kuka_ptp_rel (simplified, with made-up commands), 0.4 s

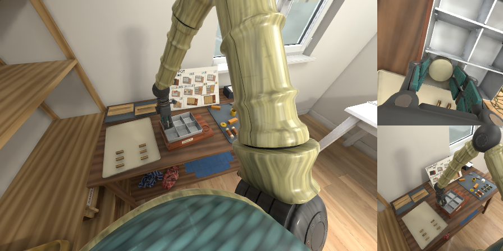R joints 142 12 7 115 -28 -30 121, 671 -235 95, 0 0 -100, -99 15 -1, 57. Torso joints 581. Head -33 46. Camera 119 -43 651, 59 -38 -72, -54 -84 0

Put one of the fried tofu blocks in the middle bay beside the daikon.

PTP_REL {A1 3.73, A2 2.34, A3 -1.01, A4 -0.62, A5 0.71, A6 -4.23, A7 -1.95}
